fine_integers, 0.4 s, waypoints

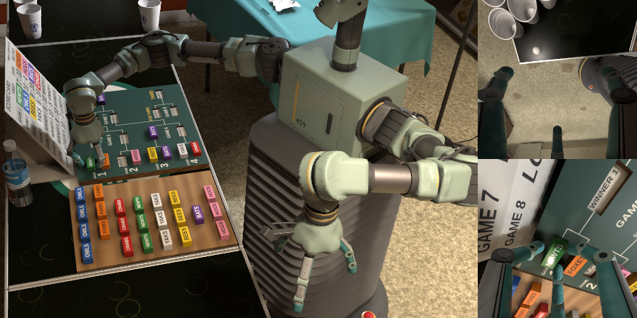R 483 -509 735, -3 3 -100, -89 45 4, 40, tips 0 -32 146, 21 13 146, -23 14 146. L 496 364 1044, 0 0 -100, 0 -100 0, 142, tips 0 82 147, 71 -41 147, -71 -41 147. Base. Camera 1122 836 1928, -52 -57 -63, -76 65 5
48320,-50876,73497,16411,-26673,-692,4027,0,-3236,14646,2142,1280,14577,-2304,1423,14560,49583,36396,104361,-31402,-8,31,14210,0,8200,14657,7109,-4104,14653,-7107,-4107,14653,0,0,0

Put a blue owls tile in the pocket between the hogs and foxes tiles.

50224,-47875,76338,16412,-26661,-583,4508,0,-3031,14649,2642,1580,14677,-2604,1523,14660,49550,36372,104394,-31405,-9,14,14210,0,8202,14656,7109,-4105,14653,-7108,-4107,14653,4,5,0
